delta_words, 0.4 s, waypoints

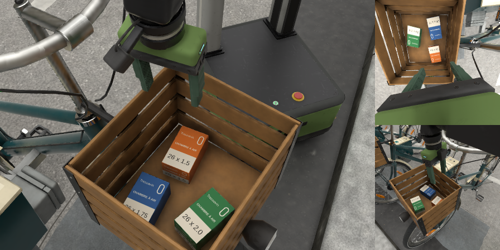R -22 492 433, 7 98 16, -93 0 38, 76. Camera 1469, 1 81 59, 100 -1 0

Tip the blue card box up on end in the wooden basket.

R right 3 near 12 tipleft 1
